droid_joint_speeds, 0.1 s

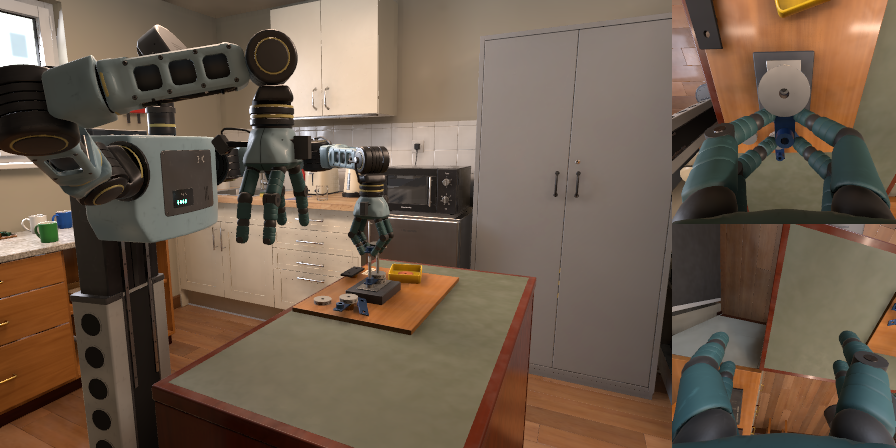R joints 128 59 -113 90 -71 101 119, 482 -338 1144, 0 0 -100, 0 100 0, 112, tips 19 -66 131, 19 66 131, -19 66 131, -19 -66 131. L joints 95 36 -94 88 -86 89 37, 521 152 997, -1 0 -100, 97 -25 -1, 16, tips 19 17 130, 19 -16 131, -19 -15 130, -19 18 130. Torso joints 719. Base. Camera 730 -905 1253, -27 95 -18, 96 27 -1

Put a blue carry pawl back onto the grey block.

[0.00, 0.00, 0.00, 0.00, 0.00, 0.00, 0.00, 0.00, 0.000, 0.000, 0.000, 0.000, 0.000, 0.000, 0.000, 0.000, 0.000, 0.000, 0.000, 0.000, -0.01, 0.00, 0.00, -0.01, -0.01, -0.01, -0.01, 0.99, 0.000, 0.000, 0.000, 0.000, 0.000, 0.000, 0.000, 0.000, 0.000, 0.000, 0.000, 0.000, 0.000, 0.000, 0.000, 0.00]
